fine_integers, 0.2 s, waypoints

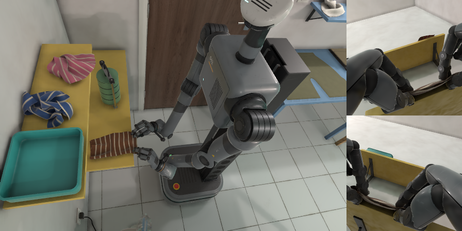R 424 -53 3, 89 46 1, -1 0 100, 3, tips 17 29 124, 23 46 122, 6 51 124, -13 41 61. L 423 34 2, 90 -44 0, 0 0 -100, 2, tips 16 -30 124, 23 -45 123, 6 -52 126, -13 -41 58. Base. Camera 456 503 1026, -21 -53 -82, -97 18 14
42422,-5273,285,9385,15477,15525,316,1693,2873,12370,2340,4583,12247,560,5094,12424,-1332,4121,6064,42276,3439,227,-9524,15366,-15401,164,1583,-3012,12447,2329,-4488,12297,560,-5164,12584,-1339,-4120,5756,0,0,0

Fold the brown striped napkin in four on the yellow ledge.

42175,-5259,375,9376,15468,15526,0,1901,5179,11670,2343,4078,12067,560,4191,11965,-1332,4222,5856,42045,3561,214,-9556,15364,-15385,0,2114,-6624,10945,2237,-3374,11756,560,-3441,11539,-1334,-4181,5693,-3,0,0
